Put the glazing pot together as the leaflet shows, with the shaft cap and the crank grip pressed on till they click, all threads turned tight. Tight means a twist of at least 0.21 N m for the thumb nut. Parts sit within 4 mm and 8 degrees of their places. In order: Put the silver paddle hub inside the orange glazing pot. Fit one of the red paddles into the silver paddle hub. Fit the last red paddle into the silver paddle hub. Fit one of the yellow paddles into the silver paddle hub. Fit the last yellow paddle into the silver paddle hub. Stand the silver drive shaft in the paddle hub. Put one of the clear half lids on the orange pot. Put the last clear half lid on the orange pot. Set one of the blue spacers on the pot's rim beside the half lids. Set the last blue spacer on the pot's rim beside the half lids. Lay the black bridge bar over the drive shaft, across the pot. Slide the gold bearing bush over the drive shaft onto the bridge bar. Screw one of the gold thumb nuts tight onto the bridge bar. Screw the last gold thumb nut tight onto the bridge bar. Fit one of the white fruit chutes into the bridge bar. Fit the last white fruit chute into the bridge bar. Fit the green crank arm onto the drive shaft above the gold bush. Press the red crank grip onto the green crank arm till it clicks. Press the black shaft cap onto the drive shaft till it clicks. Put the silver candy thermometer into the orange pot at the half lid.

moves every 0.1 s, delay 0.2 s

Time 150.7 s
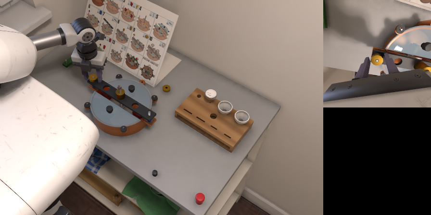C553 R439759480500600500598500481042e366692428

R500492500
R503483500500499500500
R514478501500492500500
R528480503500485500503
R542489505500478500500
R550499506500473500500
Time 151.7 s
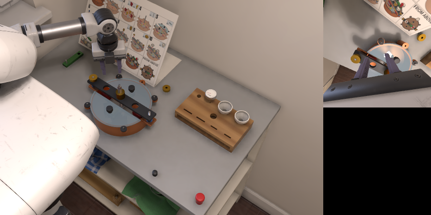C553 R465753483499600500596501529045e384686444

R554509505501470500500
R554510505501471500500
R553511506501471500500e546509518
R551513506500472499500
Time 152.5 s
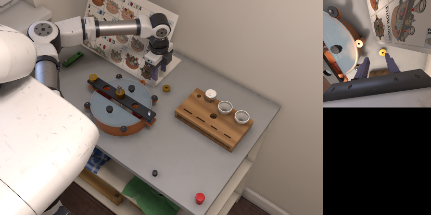C553 R504763487500600500550501587045e420692459

R503508501
R500503500
hold
hold
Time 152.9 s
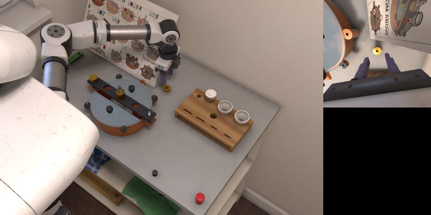C553 R507767488499600500545500589045e423694460

hold
R500506500
R500513500
R500521500
R500525500
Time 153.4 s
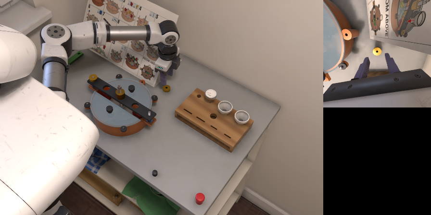C553 R507769487500600500545500589045e423695460

R500526500
R499525500
R500519500500500499500
R500513500
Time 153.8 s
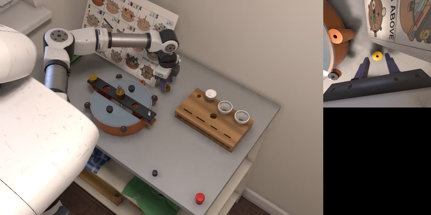C553 R507779488500600500545500589045e424700460

R500506500
hold
hold
R500500500500500500460
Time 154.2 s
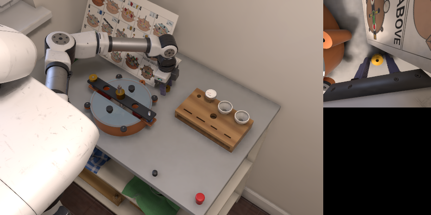C553 R507783487500600500545500589045e424702460

R500500500500500500460
R500500500500500500460
hold
R500500500500500500465
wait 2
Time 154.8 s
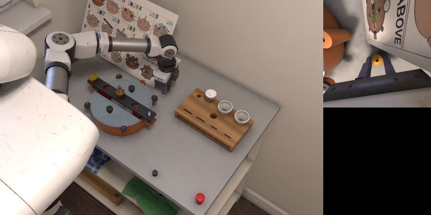C553 R507783487500600500545500589031e424702460

hold
R503491498
R507482494500499500500
R510474488500493500500
R508474482500483500500
R502475476500469500500
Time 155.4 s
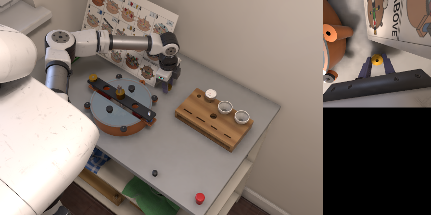C553 R509777485500600500542500591031e424699460

R495478474499458500500
R491481473499452500500
R490483474499451500500
R489484474500450500500
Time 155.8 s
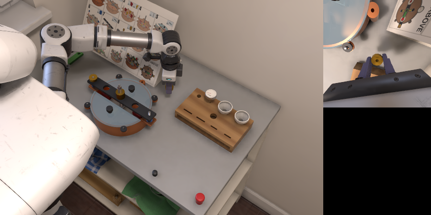C553 R508768475500600500491500600031e421693460

R488485474500450500500e487488496
R488485475499450500500
R487486475499450500500
R487486475499450500500
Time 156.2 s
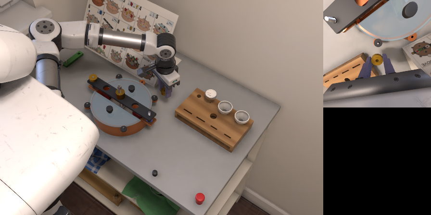C553 R503761464501600500424500565031e415687458

R487486475500451501500
R488485475499451500500
R488486475499450500500
R488487475499450500500
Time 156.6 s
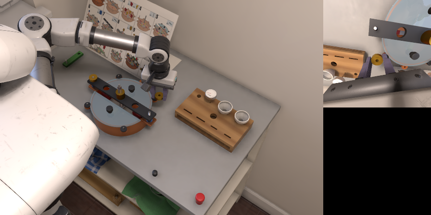C553 R498756455500600500401500511031e410680455

R488488475500450501500
R488491476500451500500
R488495478500455500500
R491503484499467500500
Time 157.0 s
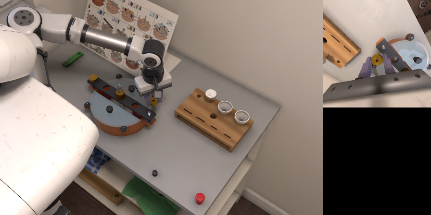C553 R494751444500600500417500445031e406671451

R495508491499481500500
R499507496499492500500
hold
R500500500
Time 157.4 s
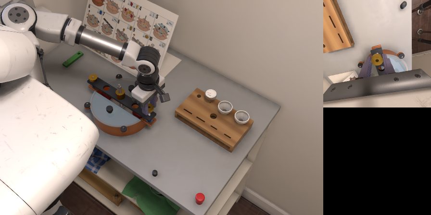C553 R491753440500600500439500421031e405668450

hold
hold
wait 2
R500501500e500503501
R499503501501500500500e500504501
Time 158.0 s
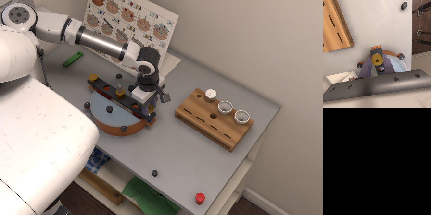C553 R491753440500600500439500421031e405669450

R499506501
R500508500
R500510500
R500511500
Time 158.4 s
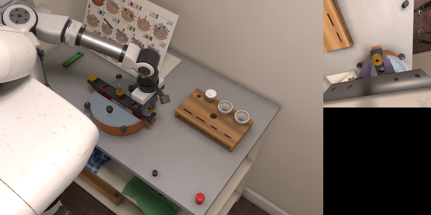C553 R491755440500600500439500421031e406670451

R500508500
hold
hold
R500501500500523501500
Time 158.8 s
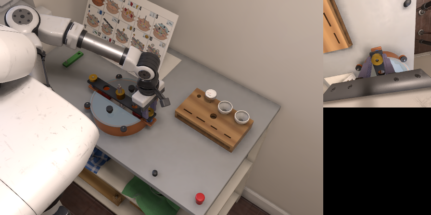C553 R491758440500600500439501421031e406671451

R499501500500547501500
R499501500500561500500
R499501500500563500500
R499501500500563501500
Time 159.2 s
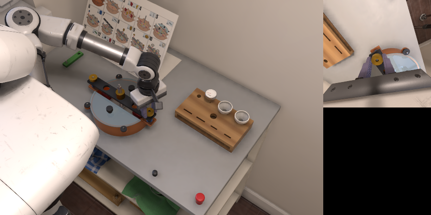C553 R491758440500600500408500461030e406674452

R499501500500563501500
R499501500500563500500e497512502
R499501500500563500500
R499501500500563501500
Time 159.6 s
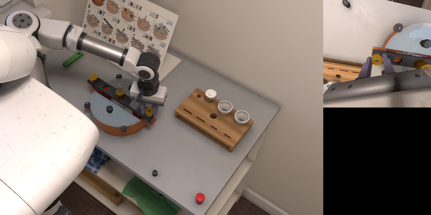C553 R491758440500600500411500545030e404678453

R499501500500563501500
R499501500500563500500
R499501501501563500500
R499501501501563500500
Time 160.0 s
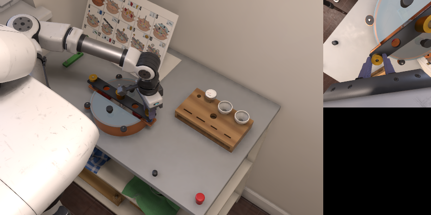C553 R491758440500600500476500597030e404681453

R499501501501563500500e498510501
R499501501501563500500
R499501501501563500500
R499501501501563500500
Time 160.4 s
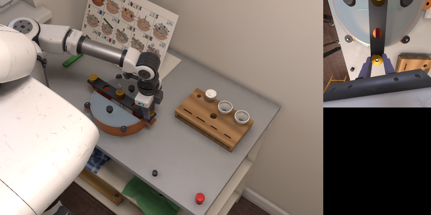C553 R491758440500600500558500581030e403685454

R499501501501563500500
R499501501501563500500
R499501501500563500500
R499501501500563500500
